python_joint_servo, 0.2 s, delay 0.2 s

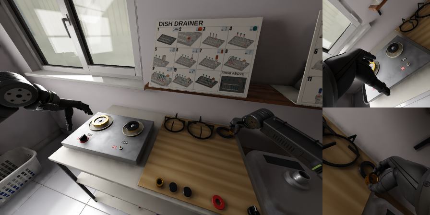R joints 72 45 -71 76 56 -60 34, 668 -283 911, 2 0 -100, 100 -1 2, 28, tips 13 17 104, 20 59 105, 5 58 105, -8 36 47, -18 35 43. L joints -67 79 95 124 87 -81 23, 387 417 1086, 0 0 -100, -100 0 0, 81, tips 13 10 103, 18 -89 104, 3 -90 105, -11 -90 102, -24 -88 86. Torso joints 684. Base. Camera 139 21 1373, 80 19 -56, 23 -97 0
right.servo_j([1.257, 0.794, -1.241, 1.333, 0.982, -1.042, 0.593])
right.gripper.move(0.028)
right.move_thumb(0.013, 0.017, 0.104)
right.move_index(0.020, 0.059, 0.105)
right.move_middle(0.005, 0.058, 0.105)
right.move_ring(-0.008, 0.036, 0.047)
right.move_little(-0.018, 0.035, 0.043)
left.servo_j([-1.168, 1.374, 1.658, 2.171, 1.526, -1.418, 0.409])
left.gripper.move(0.081)
left.move_thumb(0.013, 0.010, 0.103)
left.move_index(0.018, -0.089, 0.104)
left.move_middle(0.003, -0.090, 0.105)
left.move_ring(-0.011, -0.090, 0.102)
left.move_little(-0.024, -0.088, 0.086)
torso.move(0.684)
base.move(0.000, 0.000, 0.000)

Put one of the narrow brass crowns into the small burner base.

right.servo_j([1.257, 0.795, -1.241, 1.338, 0.980, -1.044, 0.596])
right.gripper.move(0.013)
right.move_thumb(0.014, 0.030, 0.101)
right.move_index(0.019, 0.052, 0.103)
right.move_middle(0.005, 0.053, 0.103)
left.servo_j([-1.168, 1.371, 1.658, 2.171, 1.527, -1.417, 0.406])
base.move(-0.002, 0.003, 0.029)
